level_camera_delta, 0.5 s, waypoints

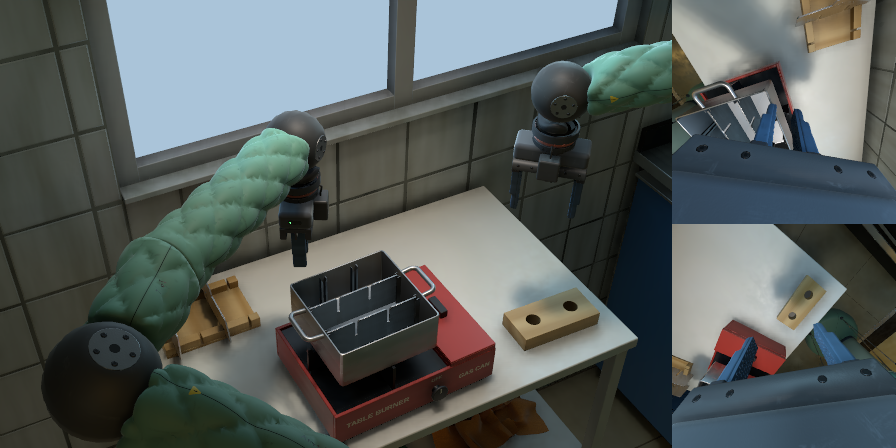R 319 923 1143, 0 100 0, 96 0 -29, 80. L -67 951 1064, 0 100 -1, 4 1 100, 22. Camera 1985, -1 64 77, 100 1 0

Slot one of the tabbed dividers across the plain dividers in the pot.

R501500499 L410529542500569500500
